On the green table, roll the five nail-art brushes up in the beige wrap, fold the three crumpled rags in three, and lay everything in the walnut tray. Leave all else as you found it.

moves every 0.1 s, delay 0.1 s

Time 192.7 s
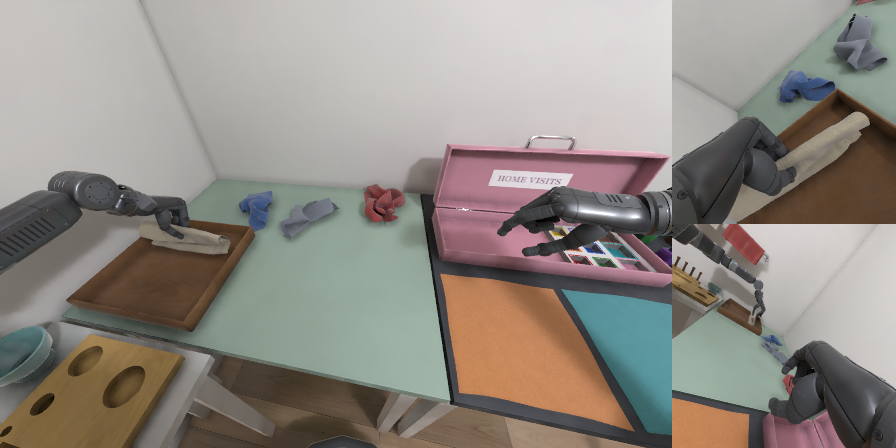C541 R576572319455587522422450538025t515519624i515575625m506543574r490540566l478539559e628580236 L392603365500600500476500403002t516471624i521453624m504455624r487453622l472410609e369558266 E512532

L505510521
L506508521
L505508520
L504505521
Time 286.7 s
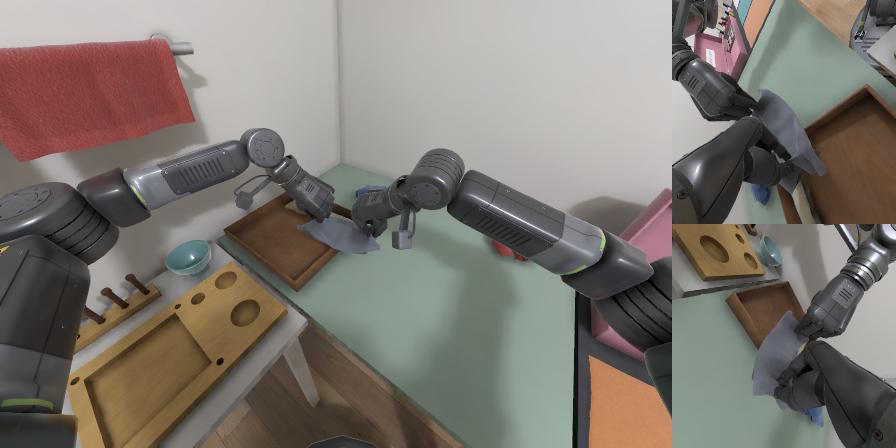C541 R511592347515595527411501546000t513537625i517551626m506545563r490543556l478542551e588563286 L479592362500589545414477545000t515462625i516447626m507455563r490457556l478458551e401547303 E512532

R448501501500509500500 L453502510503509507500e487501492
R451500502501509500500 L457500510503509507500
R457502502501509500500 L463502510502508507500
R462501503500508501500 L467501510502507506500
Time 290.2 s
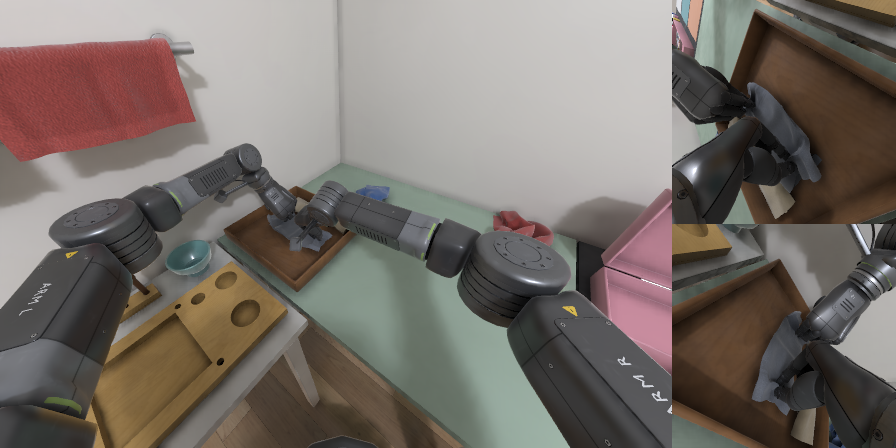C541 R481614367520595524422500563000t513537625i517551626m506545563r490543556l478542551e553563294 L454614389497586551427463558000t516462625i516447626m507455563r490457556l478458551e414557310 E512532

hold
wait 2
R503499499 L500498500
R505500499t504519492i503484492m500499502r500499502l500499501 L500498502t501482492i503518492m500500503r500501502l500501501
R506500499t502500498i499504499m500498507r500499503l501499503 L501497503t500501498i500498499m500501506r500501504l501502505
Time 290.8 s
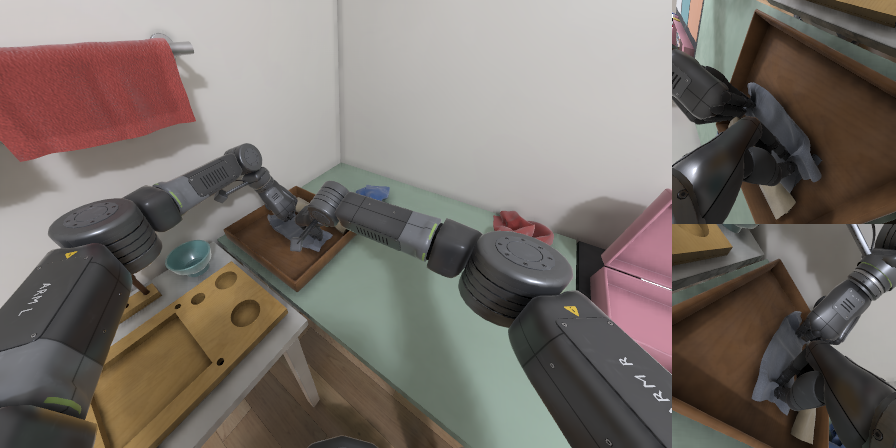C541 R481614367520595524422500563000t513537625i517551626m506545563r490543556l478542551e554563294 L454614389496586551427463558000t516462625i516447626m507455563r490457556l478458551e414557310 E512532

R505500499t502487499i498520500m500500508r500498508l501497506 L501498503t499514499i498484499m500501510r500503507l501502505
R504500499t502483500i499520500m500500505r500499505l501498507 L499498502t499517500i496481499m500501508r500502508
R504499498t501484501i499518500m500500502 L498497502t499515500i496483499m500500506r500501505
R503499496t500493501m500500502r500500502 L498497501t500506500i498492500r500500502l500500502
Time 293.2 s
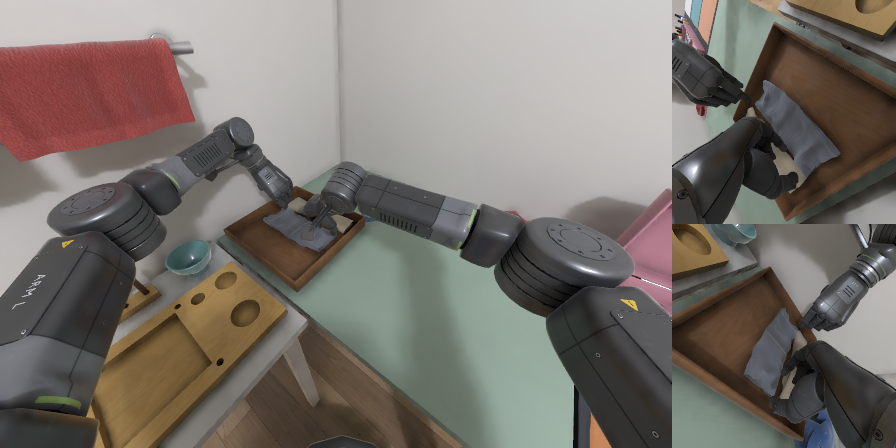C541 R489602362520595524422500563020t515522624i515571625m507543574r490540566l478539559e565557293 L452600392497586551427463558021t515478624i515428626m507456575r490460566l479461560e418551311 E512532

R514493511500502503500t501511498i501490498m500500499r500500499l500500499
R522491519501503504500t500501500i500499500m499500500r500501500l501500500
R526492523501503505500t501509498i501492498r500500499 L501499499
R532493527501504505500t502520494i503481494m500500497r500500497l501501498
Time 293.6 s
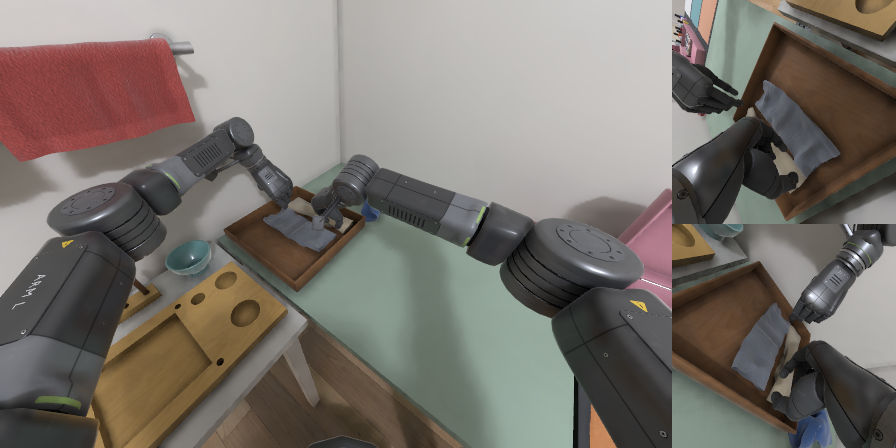C541 R496600369516596524424497565013t516527623i516567624m506543574r490540566l479539559e568558293 L452600392497586551427463558021t515478624i515428626m507456575r490460566l479461560e418551311 E512532

R535494530500504505500t500503500i500497500m501500500r500499500l500501500
R538497531500504505500t499491503i498509503m500500501r500500501l500500501
R537500530501504506500t498485504
R534504527501504506500
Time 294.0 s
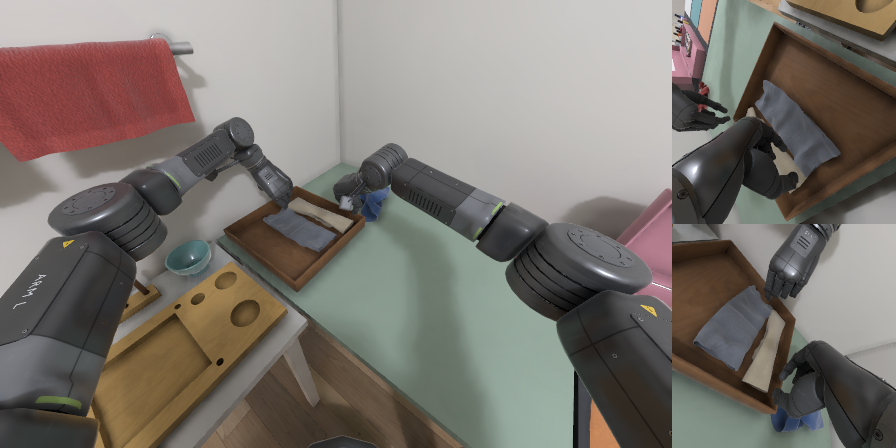C541 R509599381510597523428491569013t515527624i515567625m506543574r490540566l479539559e570560292 L452600392497586551427463558021t515478624i515428626m507456575r490460566l479461560e418551311 E512532

R530506524501504506500
R523509518501504505500
R518510513501504505500
R512512507501503504500
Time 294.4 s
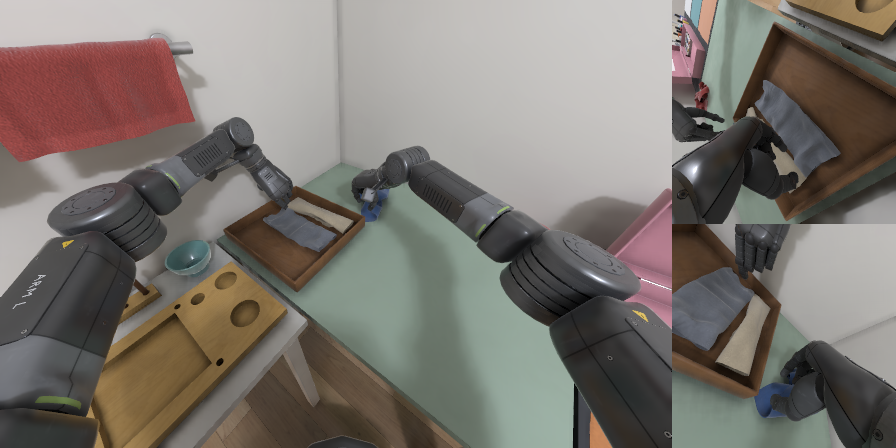C541 R519603390504597523433486573017t515524625i515569626m506543574r490540566l479539559e568563292 L452600392497586551427463558021t515478624i515428626m507456575r490460566l479461560e418551311 E512532

R508510504501502503500
R504506501e498502499
R502502499501501501500e500500500
hold
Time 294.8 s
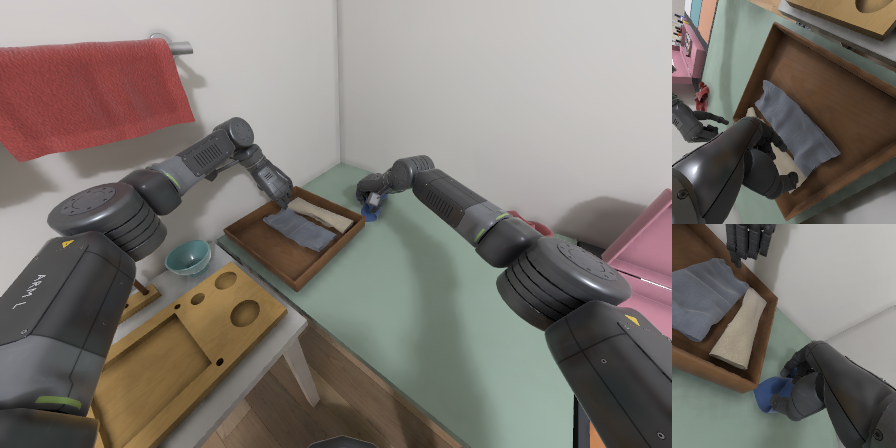C541 R521606391502597524435483574017t515524625i515569626m506543574r490540566l479539559e568565292 L452600392497586551427463558021t515478624i515428626m507456575r490460566l479461560e418551311 E512532

hold
R500498498
R499501499498503497500
R497507501496507493500
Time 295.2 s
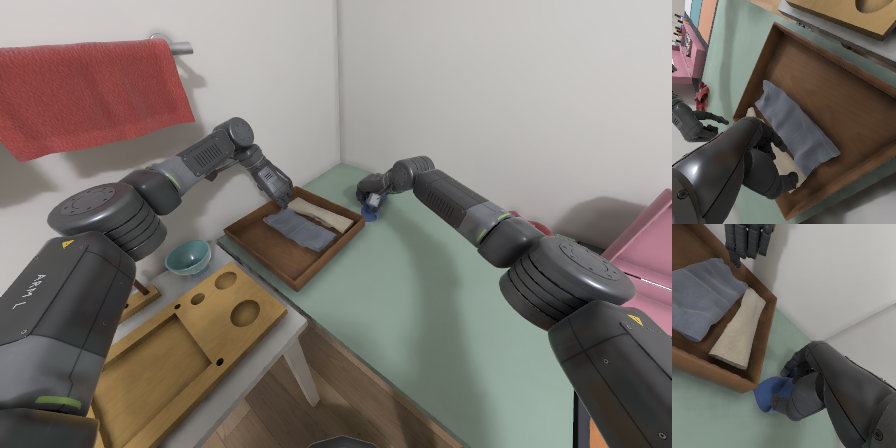C541 R521606391503597523436484575017t515524625i515569626m506543574r490540566l479539559e568564292 L452600392496586551427463558021t515478624i515428626m507456575r490460566l479461560e417551311 E512532

R496511503494511489500
R496512504494513487500
R498512503495511489500
R501515501
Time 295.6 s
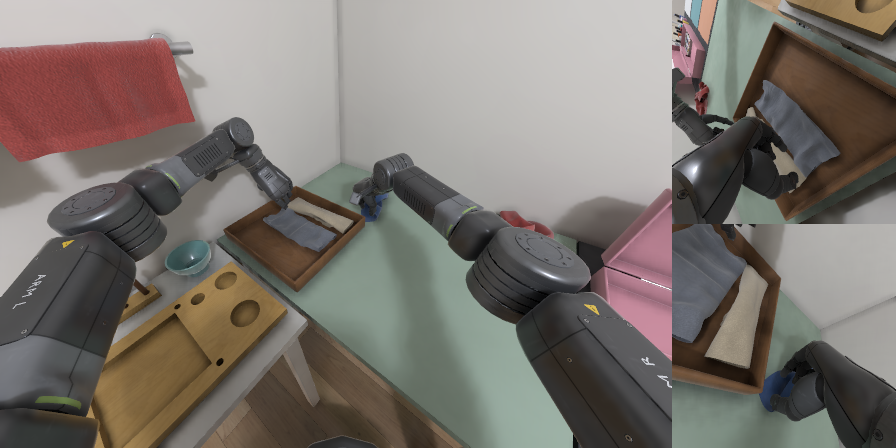C541 R520611393520597514447499585017t515524625i515569626m506543574r490540566l479539559e551561293 L452600392497586551427463558021t515478624i515428626m507456575r490460566l479461560e418551311 E512532

R503514499
R503510498
R501505498
R501503497
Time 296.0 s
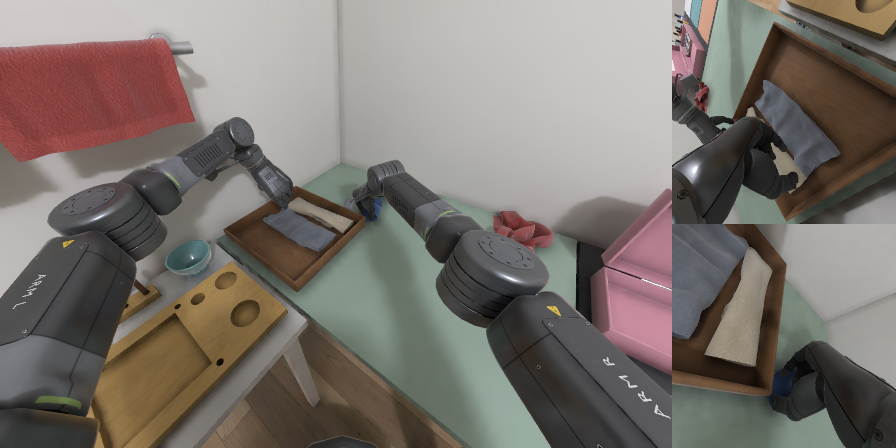C541 R520616394522597513448501585017t515524625i515569626m506543574r490540566l479539559e546562293 L452600392496586551428463558021t515478624i515428626m507456575r490460566l479461560e418551311 E512532

R501502497
hold
hold
Ri500501500
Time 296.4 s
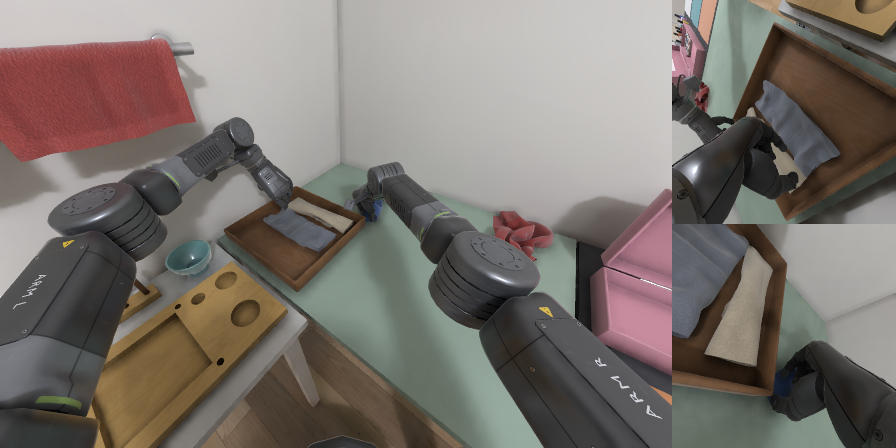C541 R520616394522597513448500585017t515524625i515568625m506543574r490540566l479539559e543562293 L452600392497586551427463558021t515478624i515428626m507456575r490460566l479461560e418551311 E512532

hold
Rt500504500i500497500
R502500497501500501500t500506500i500495500
R502501496502500501500
R502501496502500501500t501506500i501494500
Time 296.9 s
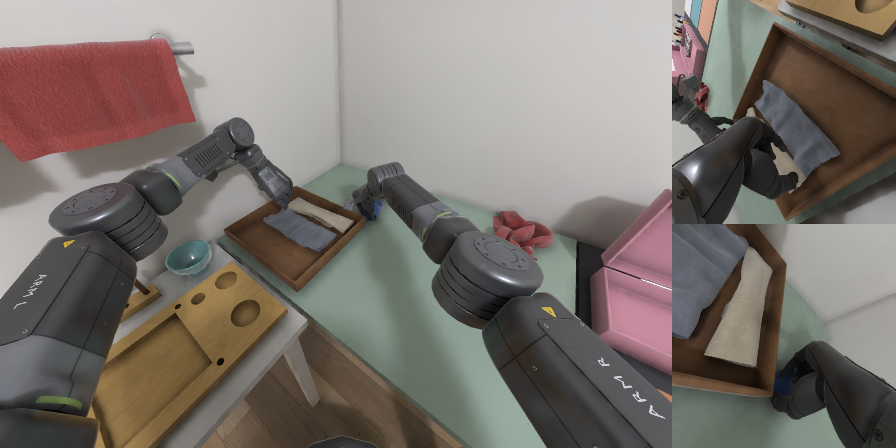C541 R521616394522597515448499585011t514528625i515565626m506543574r490540566l479539559e548563293 L452600392497586551427463558021t515478624i515428626m507456575r490460566l479461560e418551311 E512532

Rt501505500i501495500
Rt501505500i501495500
Rt501506500i500494500
Rt501507500i500495500
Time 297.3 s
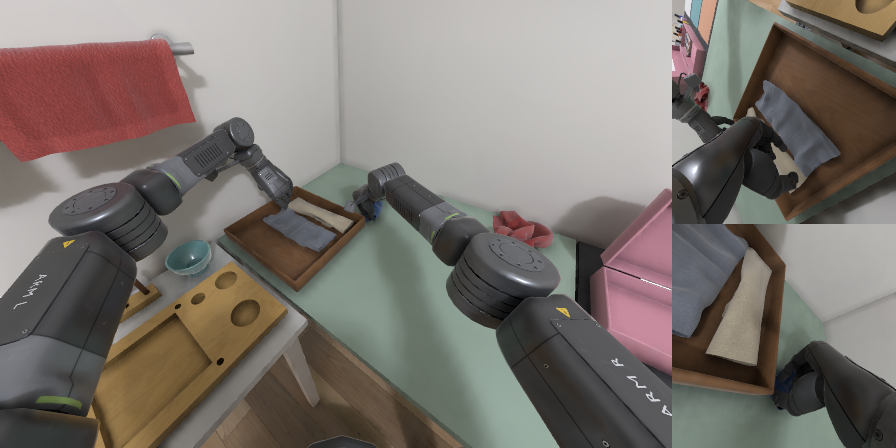C541 R520616394521597515448498585005t514531625i516559626m506543574r490540566l479539559e550564294 L452600392497586551427463558021t515478624i515428626m507456575r490460566l479461560e418551311 E512532

Rt501508499i500494500
Rt502508499i501494500
Rt502508499i501493499
Ri501493498
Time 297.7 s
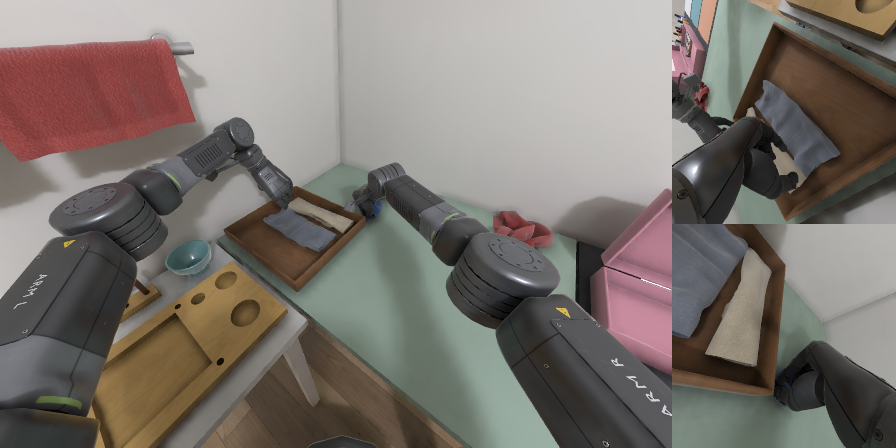C541 R520616394521597515448498585000t514538625i516555626m506543574r490540566l479539559e550564293 L452600392497586551427463558021t515478624i515428626m507456575r490460566l479461560e418551311 E512532

Rt500506500i501493498
Rt501506500
Rt501507500
Rt502505498i501497499
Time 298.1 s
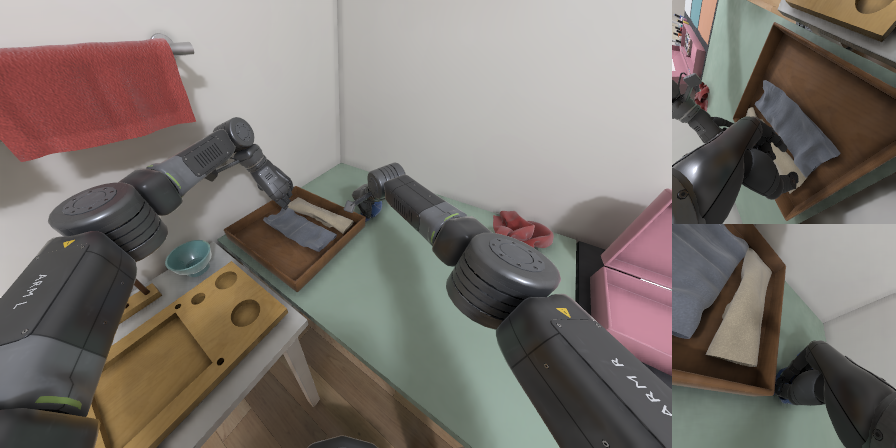C541 R520616394521597515448498585000t514541626i517552626m506543574r490540566l479539559e550564294 L452600392497586551427463558021t515478624i515428626m507456575r490460566l479461560e418551311 E512532

Rt502511497i502490497m500500499r500500499l500500499
Rt502515495i502486495m500500497r500500497l500500497
Ri502486495l501500497
Rm500500497r500500497
Rt504515495m501500497r500500497l501501497
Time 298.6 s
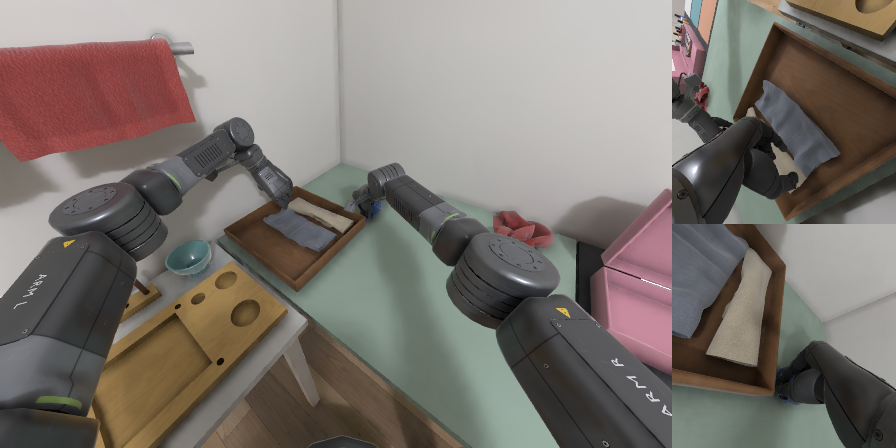C541 R520616394521597515448498585000t512542625i517550625m506543571r490540563l479539557e550564293 L452600392497586551428463558021t515478624i515428626m507456575r490460566l479461560e418551311 E512532

Rm501500497
Rm500500497r500500497
Ri502486495m500500497r500500497l500500498
Rm500500497l500500498
Rm500500497r500501498l500500498
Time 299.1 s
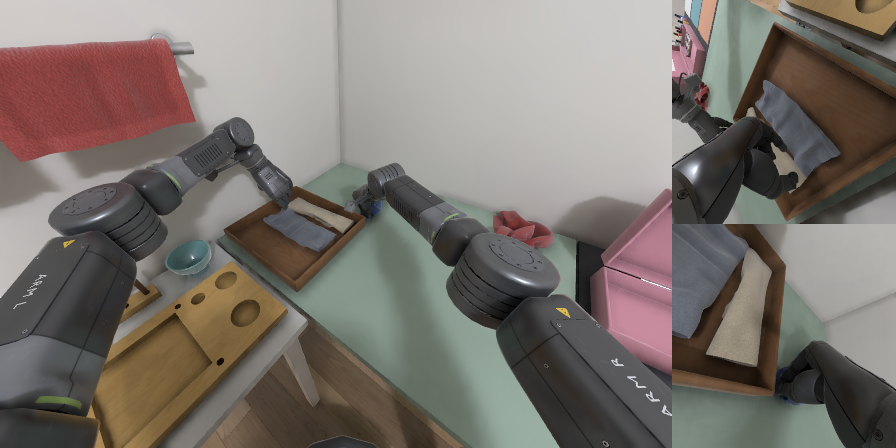C541 R520616394521597515448498585000t512542625i517550625m507543565r491540558l479540552e550564293 L452600392497586551427463558021t515478624i515428626m507456575r490460566l479461560e418551311 E512532

Rl500501498
R503498497t505521492i504482492m500501498l500501499
R503495497t505526490i504478489r499501499
R503488498501501501500i504478489m500501499l500501500
R503480498504500502500t505520493i503483493m500501499r499501499l500501499
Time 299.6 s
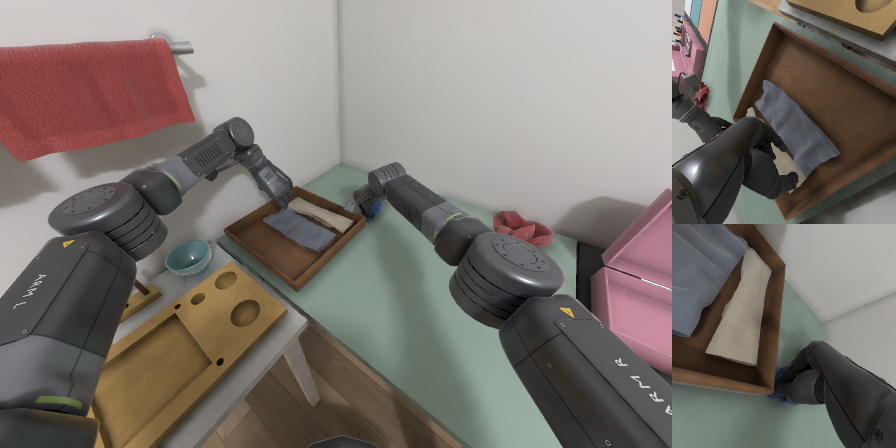C542 R521616394521597515448498585000t511543625i517549625m507544563r490541557l479541551e551564293 L452600392497586551428463558021t515478624i515428626m507456575r490460566l479461560e418551311 E512532

R506473497506500503500t506517495i502486494r500501499
R509468496506500504500t506518494i503483493r500501499e533489499
R511464496506500505500t506523492i503481491r500501499e531485498
R513461495506500504500t504502499i498503501m500499502r500500501l500499502
